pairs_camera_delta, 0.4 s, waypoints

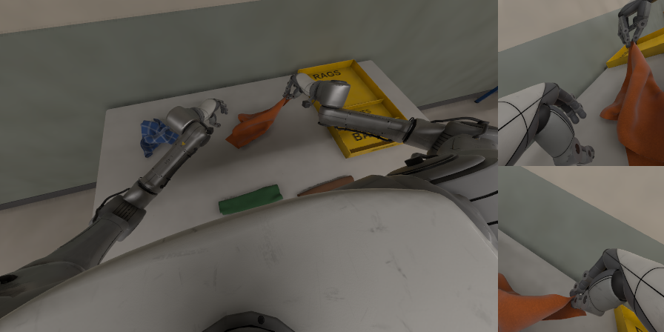R 170 -316 736, -29 9 95, -36 -93 -2, 0, tips 17 42 135, 26 53 135, 6 52 136, -11 47 60. L -124 -215 747, 23 14 96, -33 94 -6, 47, tips 13 -19 134, 25 -83 135, 6 -82 135, -11 -43 72. Base. Camera 1461, 0 -44 -90

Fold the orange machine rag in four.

R: position x=+0 y=+0 z=+0 thumb thumb_x=+3 thumb_y=+21 thumb_z=-8 index index_x=-3 index_y=-10 index_z=-4 middle middle_x=+0 middle_y=-9 middle_z=-5 ring ring_x=+0 ring_y=+0 ring_z=+0 | L: position x=+19 y=-1 z=-5 rotation rx=-6.9 ry=-10.0 rz=-10.9 grip=+1 thumb thumb_x=+0 thumb_y=+0 thumb_z=+0 ring ring_x=+0 ring_y=+0 ring_z=+0 | base forward=+0 left=+0 turn_left=+0.0
